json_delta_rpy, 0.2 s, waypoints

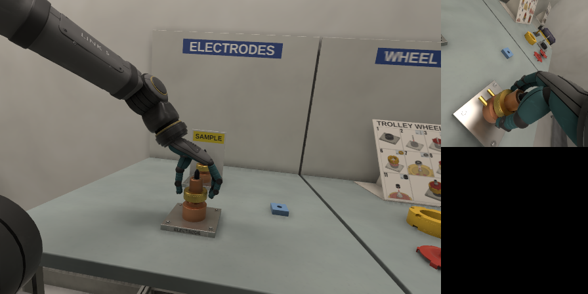R 364 -119 921, 0 0 -100, 10 -100 0, 56, tips 13 5 105, 20 73 105, 6 73 105. Base. Camera -29 -207 1087, 98 11 -17, 12 -99 9

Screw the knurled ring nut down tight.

{"arm": {"position": {"x": -0.3, "y": 0.6, "z": -0.5}, "rotation": {"roll": 0.0, "pitch": 0.0, "yaw": 36.3}, "thumb": {"thumb_x": 0.0, "thumb_y": -0.2, "thumb_z": 0.0}, "index": {"index_x": 0.0, "index_y": 0.1, "index_z": 0.0}, "middle": {"middle_x": 0.0, "middle_y": 0.2, "middle_z": 0.0}}}
